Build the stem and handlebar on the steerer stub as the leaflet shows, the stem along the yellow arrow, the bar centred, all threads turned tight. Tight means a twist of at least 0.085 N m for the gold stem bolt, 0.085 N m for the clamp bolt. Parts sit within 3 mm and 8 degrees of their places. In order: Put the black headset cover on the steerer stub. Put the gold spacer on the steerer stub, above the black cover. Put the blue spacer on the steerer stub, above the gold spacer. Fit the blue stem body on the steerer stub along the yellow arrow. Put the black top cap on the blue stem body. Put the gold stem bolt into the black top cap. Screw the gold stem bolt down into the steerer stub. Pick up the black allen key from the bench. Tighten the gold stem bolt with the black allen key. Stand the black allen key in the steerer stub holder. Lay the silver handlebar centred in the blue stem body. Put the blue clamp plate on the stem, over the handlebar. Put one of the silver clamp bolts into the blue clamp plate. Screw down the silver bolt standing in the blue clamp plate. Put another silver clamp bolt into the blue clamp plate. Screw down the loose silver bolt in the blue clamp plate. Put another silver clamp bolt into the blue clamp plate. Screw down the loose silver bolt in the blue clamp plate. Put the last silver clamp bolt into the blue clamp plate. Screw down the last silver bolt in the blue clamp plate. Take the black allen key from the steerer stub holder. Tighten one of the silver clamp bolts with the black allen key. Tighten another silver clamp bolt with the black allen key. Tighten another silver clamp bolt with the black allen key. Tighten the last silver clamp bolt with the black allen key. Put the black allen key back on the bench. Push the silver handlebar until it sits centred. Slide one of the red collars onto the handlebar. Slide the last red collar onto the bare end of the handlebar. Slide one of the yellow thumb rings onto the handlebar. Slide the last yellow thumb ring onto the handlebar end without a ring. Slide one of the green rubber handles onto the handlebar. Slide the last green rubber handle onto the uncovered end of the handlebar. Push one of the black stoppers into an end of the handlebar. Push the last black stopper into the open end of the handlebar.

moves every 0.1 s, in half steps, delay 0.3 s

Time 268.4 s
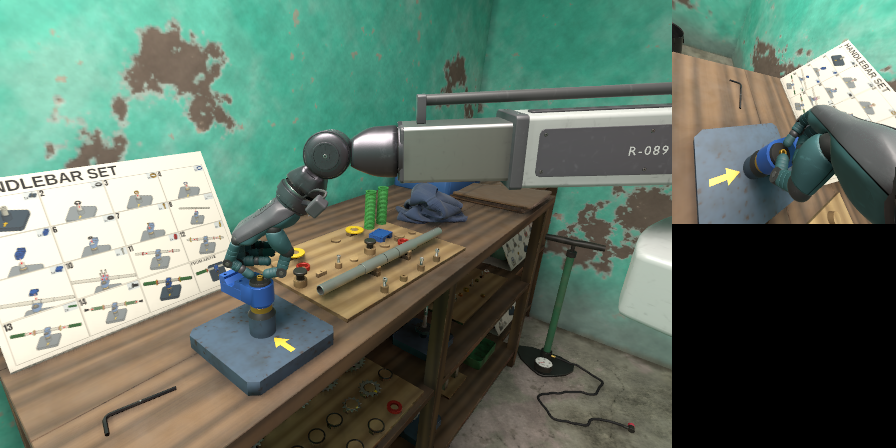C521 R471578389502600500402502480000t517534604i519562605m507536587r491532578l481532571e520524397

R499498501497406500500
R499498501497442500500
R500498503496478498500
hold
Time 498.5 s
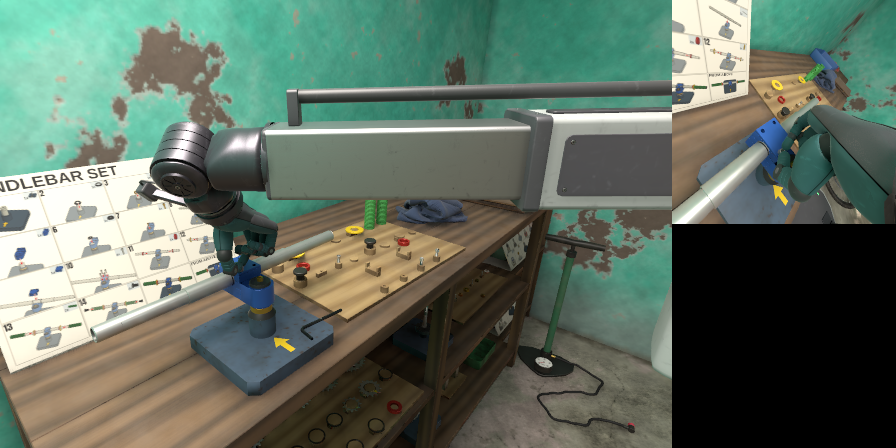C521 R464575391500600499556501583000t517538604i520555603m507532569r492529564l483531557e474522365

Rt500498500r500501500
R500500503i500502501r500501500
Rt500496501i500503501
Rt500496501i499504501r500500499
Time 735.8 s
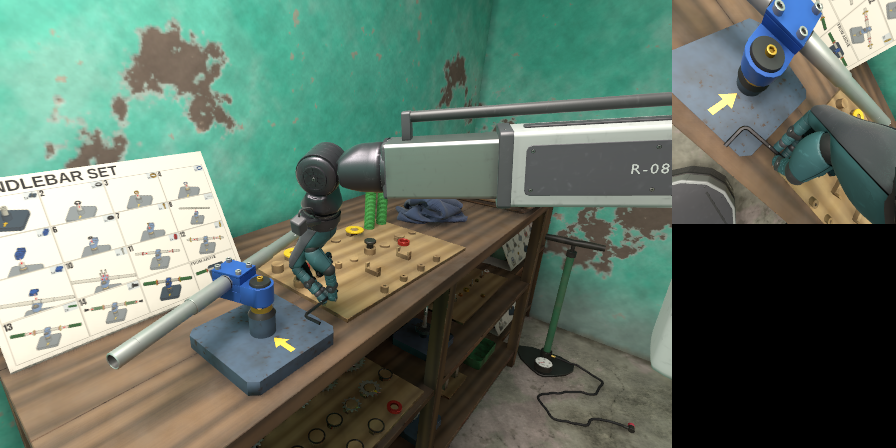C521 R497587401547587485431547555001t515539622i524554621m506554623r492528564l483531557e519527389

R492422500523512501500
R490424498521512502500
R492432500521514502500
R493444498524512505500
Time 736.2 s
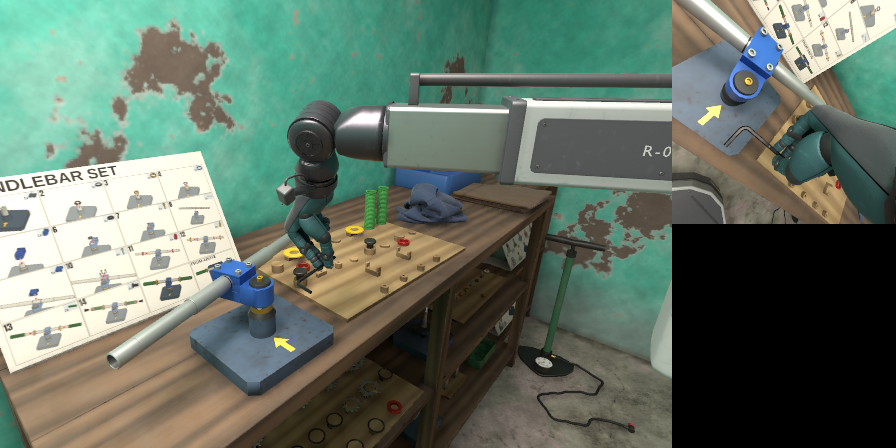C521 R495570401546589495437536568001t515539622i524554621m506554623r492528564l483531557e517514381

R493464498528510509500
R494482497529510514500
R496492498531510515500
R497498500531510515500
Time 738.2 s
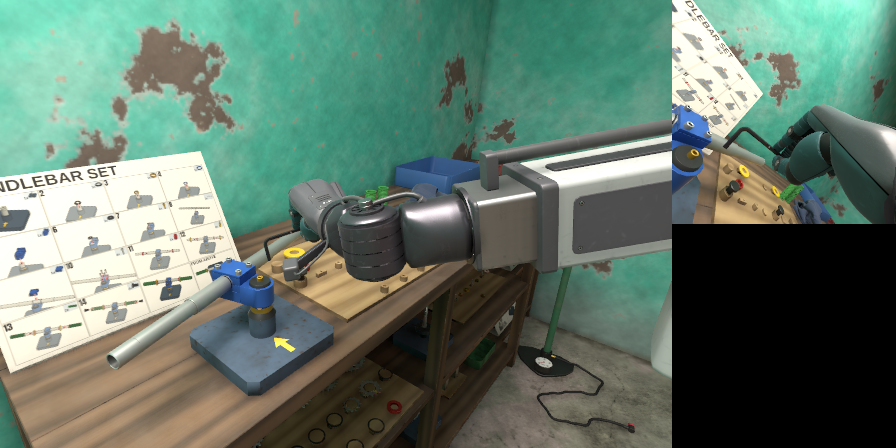C521 R487559400478565572460426554001t515538622i524554621m506554623r492528564l483531557e537539350

R494528503511482517500
R496530501508488512500
R499518501503494506500
R500506503
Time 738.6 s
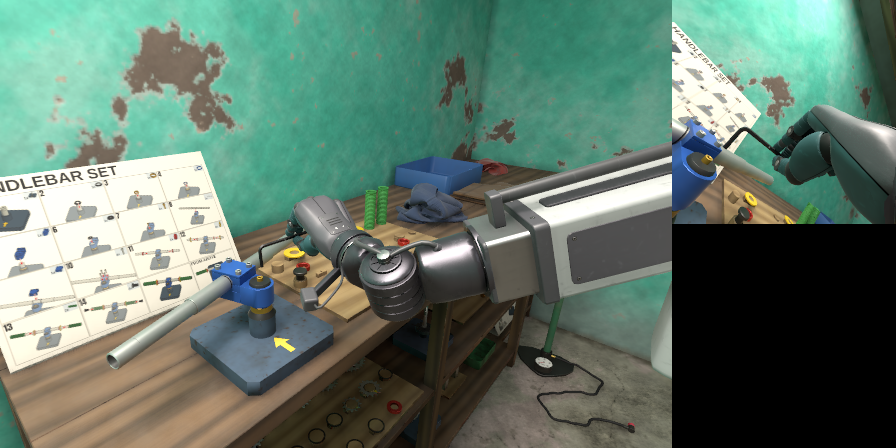C521 R484563400458552574465415540001t515538622i524554621m506554623r492528564l483531557e542551353

hold
Rt502511496i499496499m500494497
R501498504499500501500
R501500504497502503500
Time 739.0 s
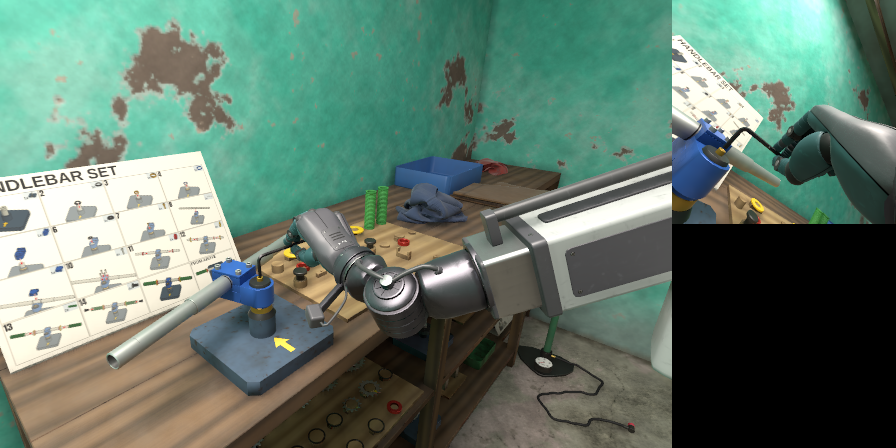C521 R484566400454550574466414537001t515538622i524554621m506554623r492528564l483531557e542554354

R501504504496502504500
R501502504496502504500
R501500504
R500502503
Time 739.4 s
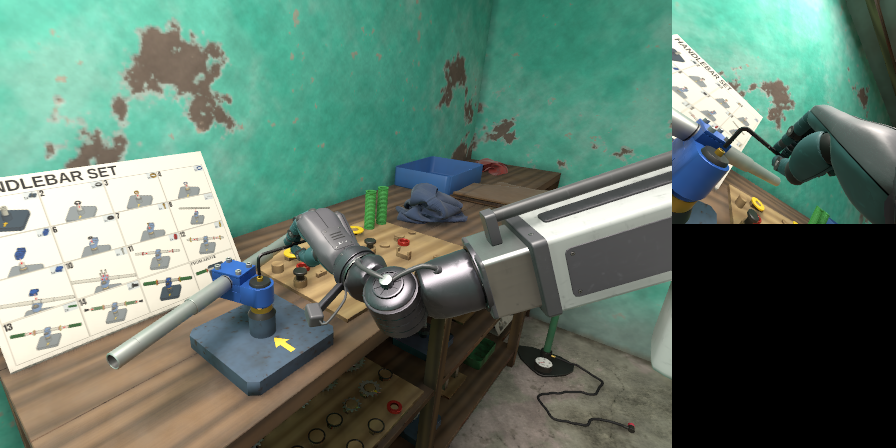C521 R484566400454550573468414539001t515538622i524554621m507554623r492528564l483531557e542554354

R500504503
hold
hold
hold
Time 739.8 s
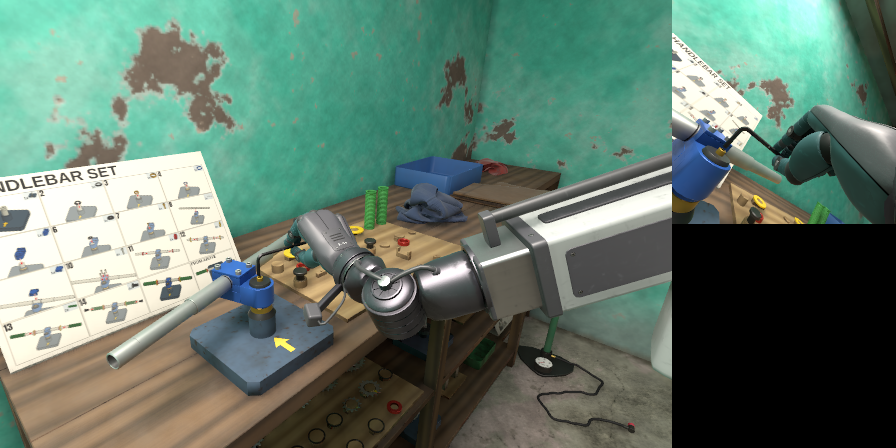C521 R484567400454551573469414540001t515538622i524554621m507554623r492528564l483531557e542555354

R500502503
hold
hold
R503502503
R503504503
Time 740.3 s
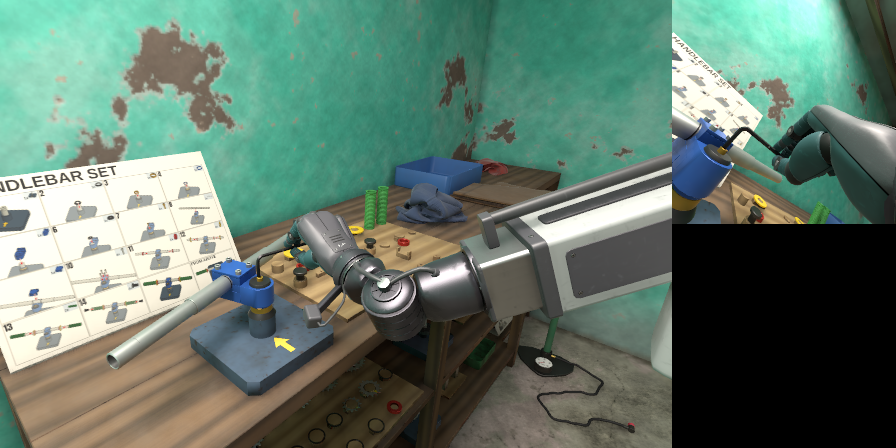C521 R484567400454550573469414540001t515538622i524554621m507554623r492528564l483531557e542555354

hold
hold
hold
R500500506500494500500
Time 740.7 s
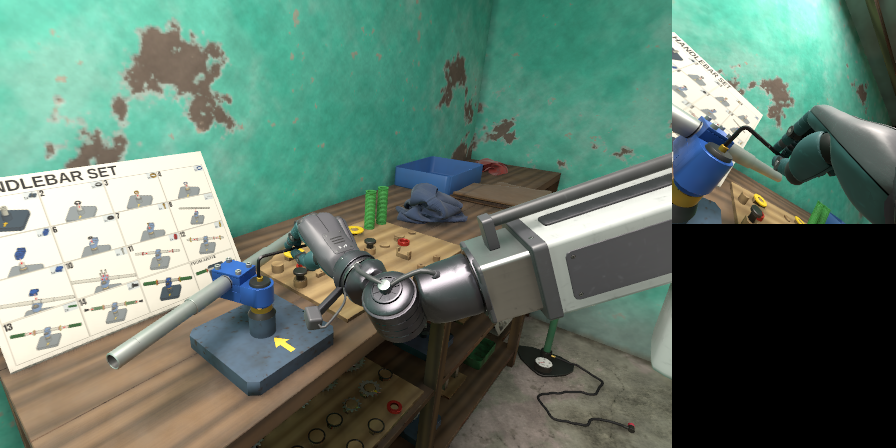C521 R484568400454550573469414540001t515538622i524554621m507554623r492528564l483531557e542556354

R501500507500490500500
R500500506500492500500
R500500503500498500500
R501500501500504500500
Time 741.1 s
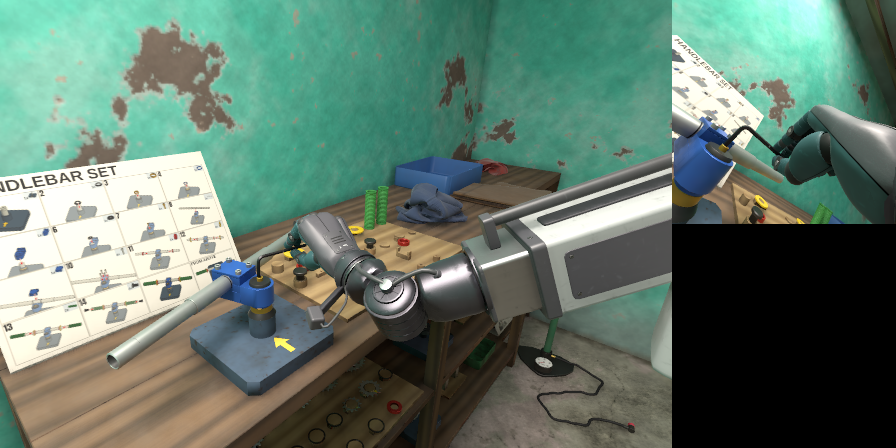C521 R484568400451550571468414539001t516538622i524554621m507554623r492528564l483531557e544556355

R503500500500510500500
hold
R501500501500504500500
R501498501500508500500
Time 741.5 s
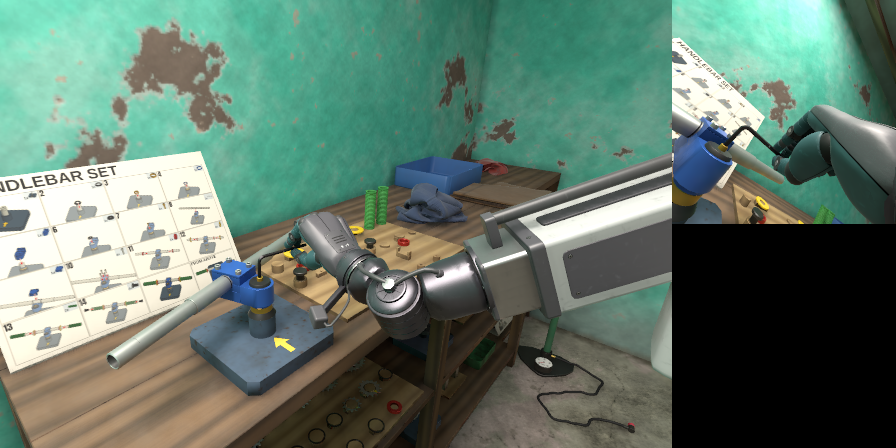C521 R484568400453550573469414539001t516538622i524554621m507554623r492528564l483531557e543556354

R500498500500512500500
hold
R499500501
R498500504500494500500
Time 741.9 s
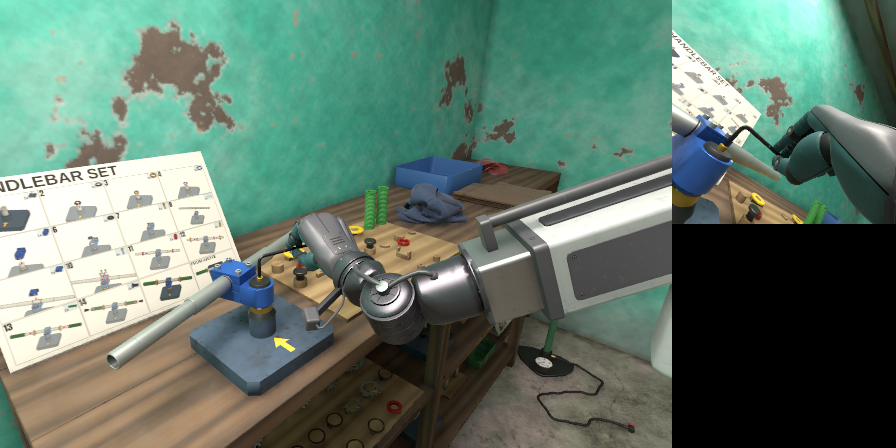C521 R485567400457550575471414541001t516538622i524554621m507554623r492528564l483531557e540556353

R496500507500488500500i500497499m499494497
hold
R498500504499496501500
R498500504499492501500
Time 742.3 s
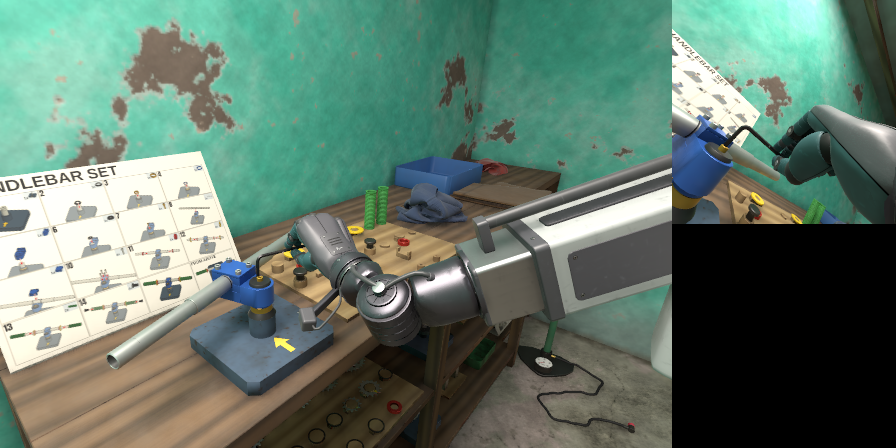C521 R484568400455550574470413540001t516538622i524554621m507554623r492528564l483531557e541556354

R498500504500488500500
hold
R501500501500496500500
R501500504500494500500
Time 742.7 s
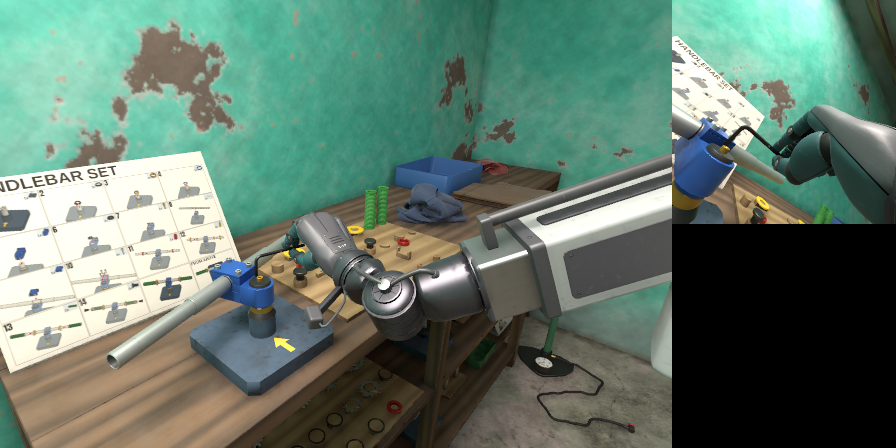C521 R483568400451550571468414539001t516538622i524554621m506554623r492528564l483531557e542556355

R503500506500492500500
hold
R503500503
R503500500500510500500
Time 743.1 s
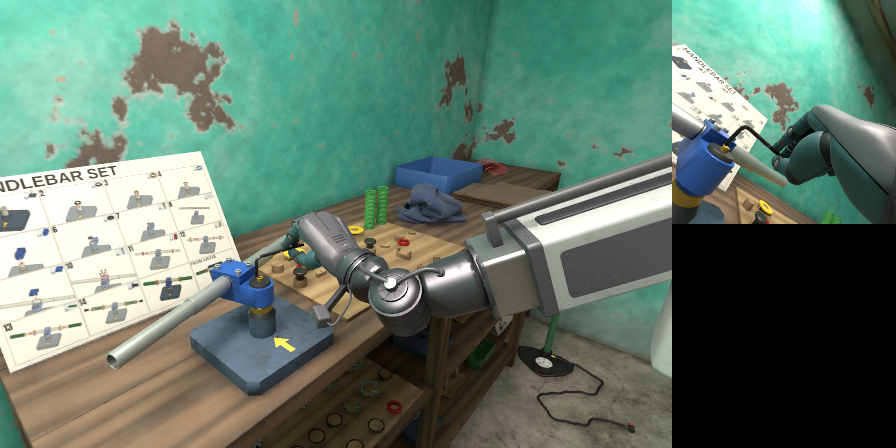C521 R483568401447550569466413537001t516538622i524554621m506554622r492528564l483531557e545556357

R504500496500520500500
R504502496499522499500
R504502496499522499500
R503500497500514500500
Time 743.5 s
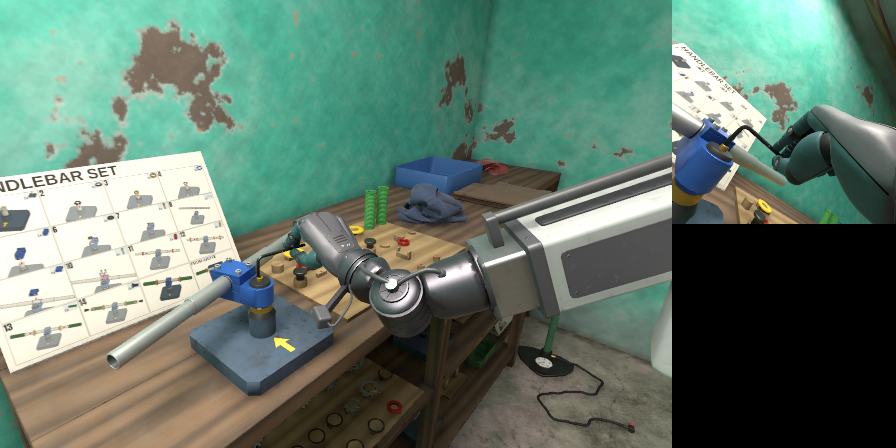C521 R484568400450550571468413538001t516538622i524554621m506554622r492528564l483531557e544556356

R501500501500504500500
R498500507500492500500
R497500508500484500500
R498500507
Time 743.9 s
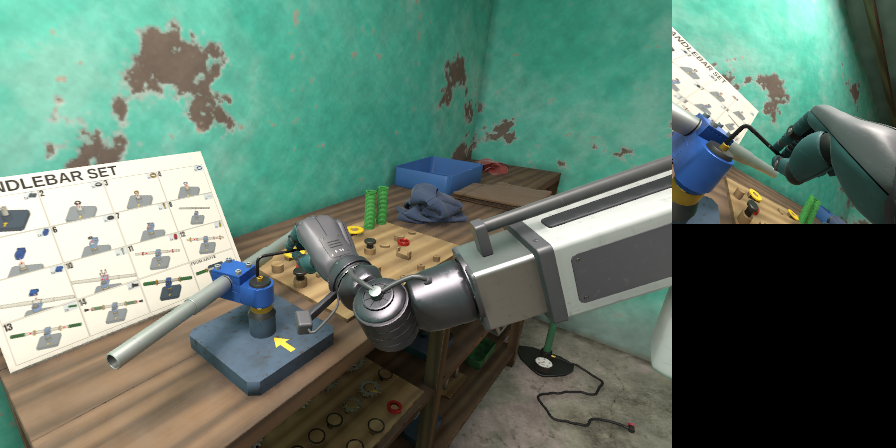C521 R485568399460550577472414542001t516538622i524555621m506554622r492528564l483531557e539556351

hold
hold
hold
R500494503
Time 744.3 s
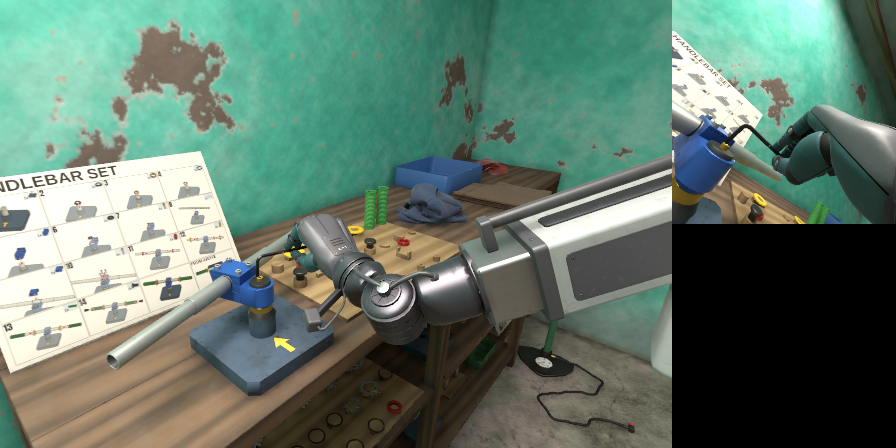C521 R484568400454550574469414540001t516538622i524555621m506554622r492528564l483531557e542556354

R500490503
R500488503
R500488503
R500492503
hold
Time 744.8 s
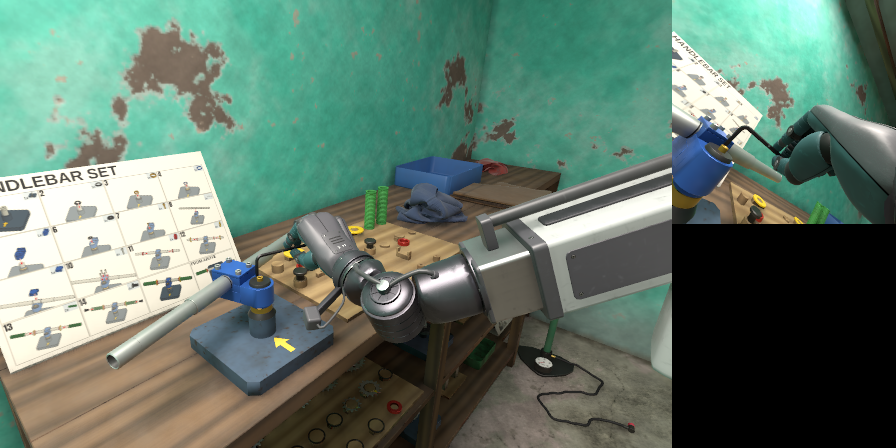C521 R484567400454550574469414540001t516538622i524555621m506554622r492528564l483531557e542555354

hold
R503500503503494497500
R503500503504490493500
R503500503
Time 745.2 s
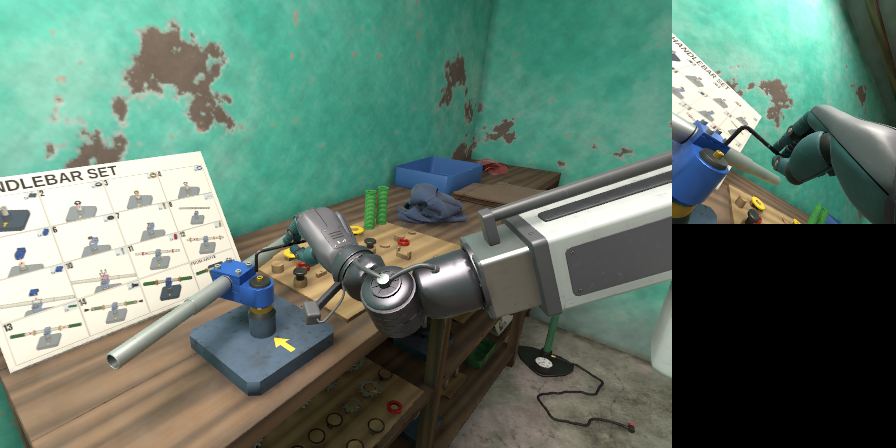C521 R484565400454550574469414540001t516538622i524555621m506554622r492528564l483531557e542554354

hold
hold
R500502503
R500504503
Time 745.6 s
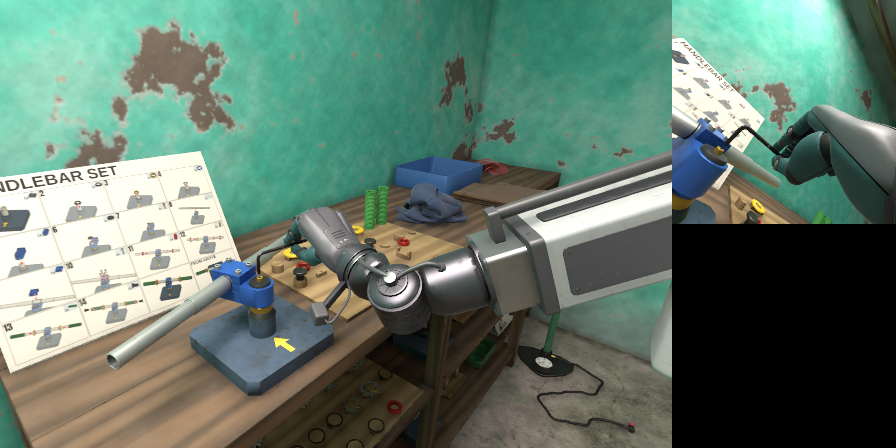C521 R484566400453550573465414537001t516538622i524555621m506554622r492528564l483531557e544554355

hold
hold
R500502503
R500504503
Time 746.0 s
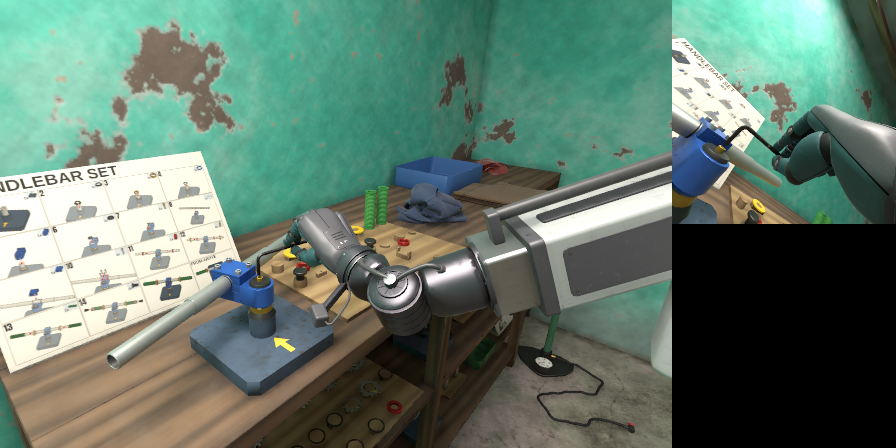C521 R484566400453550573465414537001t516538622i524555621m506554622r492528564l483531557e544554355

hold
hold
R500502503
hold
hold
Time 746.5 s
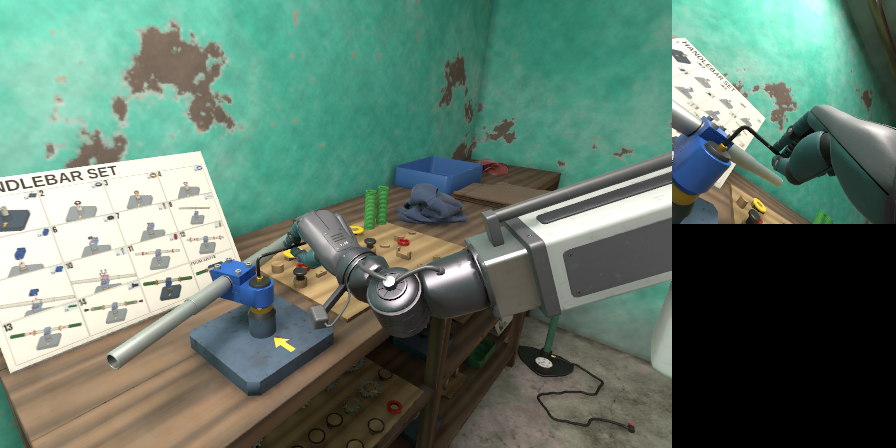C521 R484567400453550573465414537001t516538622i524555621m506554622r492528564l483531557e544555355

R503502503
hold
R500502503
R500502503
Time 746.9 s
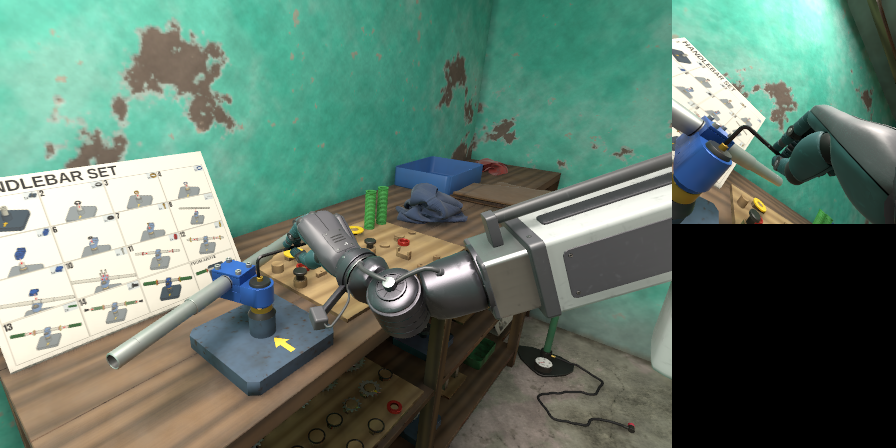C521 R484567400453550573465414537001t516538622i524555621m506554622r492528564l483531557e544555355

Rt501512496i498496499m500495498
hold
hold
R501500504500494500500
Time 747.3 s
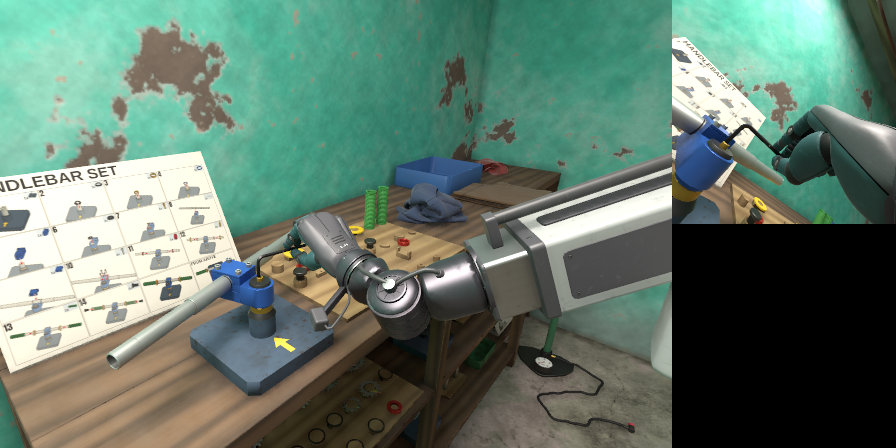C521 R484568400453550573465414537001t516539622i524555621m507554623r492528564l483531557e544556355

R501500507500488500500
hold
hold
R501500501500504500500
R503500500500510500500
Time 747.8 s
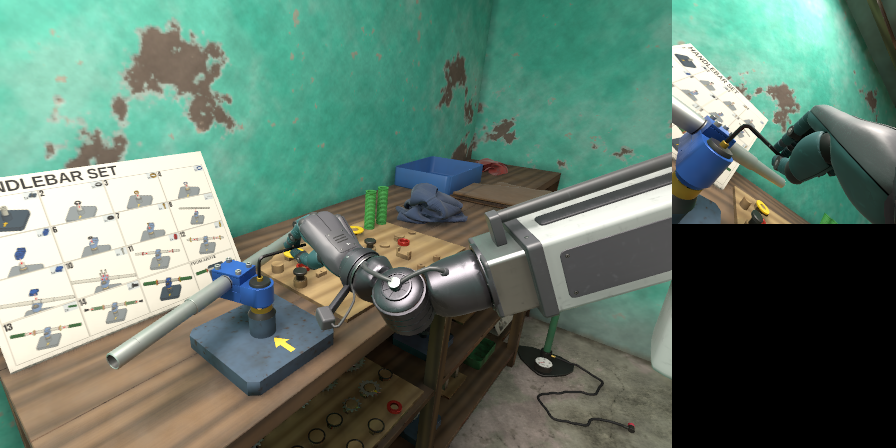C521 R484568401449550570463414535001t516539622i523555621m507554623r492528564l483531557e546555357

hold
R500500503499504499500
R501500501499508499500
R500500497500512500500
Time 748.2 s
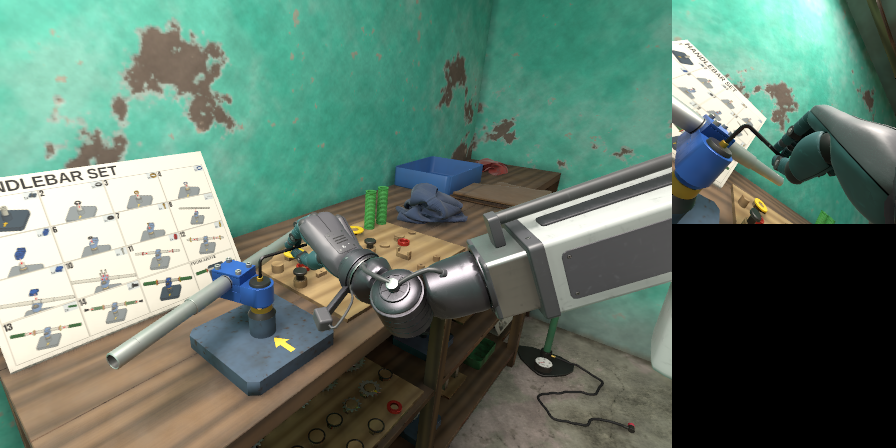C521 R484568400452550572465414536001t516539622i523555621m507554623r492528564l483531557e545556356

hold
hold
R497498506500494500500
R496500507500490500500
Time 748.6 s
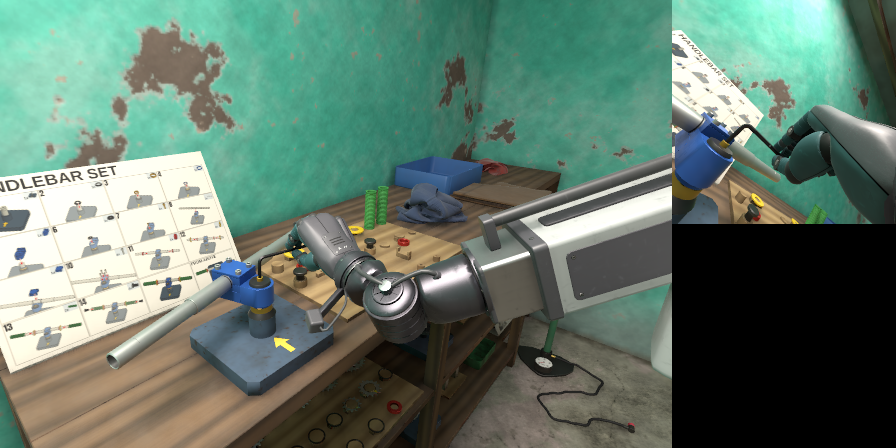C521 R485568400456550575466414538001t516539622i523555621m507554623r492528564l483531557e542556354

R497502506500492500500
R498500504
R498500504499492501500
R498500504499488501500
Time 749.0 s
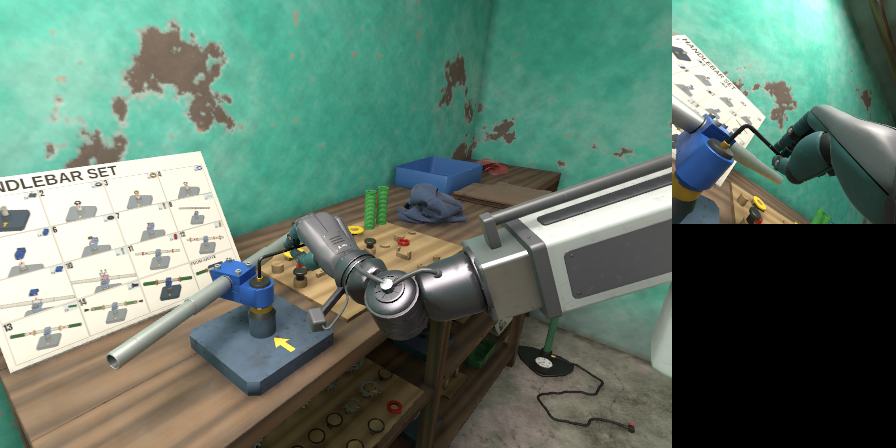C521 R484568400453550573465414536001t515539622i523555621m507554623r492528564l483531557e543556355

R501500504500492500500
R501500504500496500500
R501500504500494500500
R503500506500492500500
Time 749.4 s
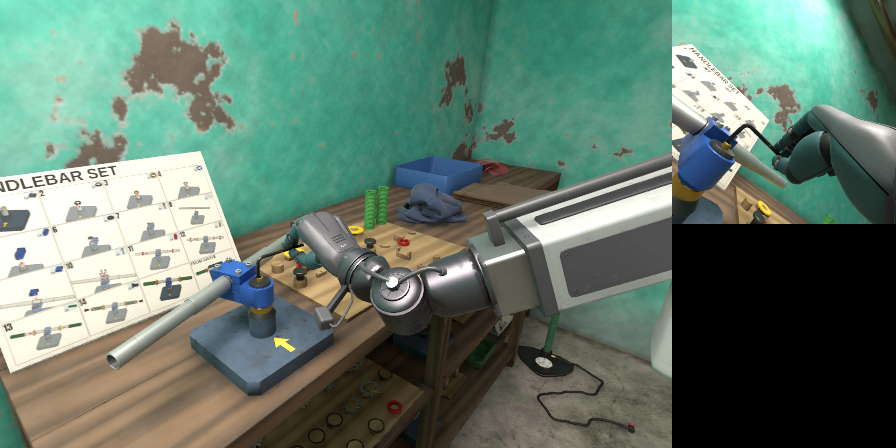C521 R483568400449550570463414535001t516539622i523555621m507554623r492528564l483531557e545556357

hold
hold
R501500499500508500500i500496499m499494497
R504500496500518500500
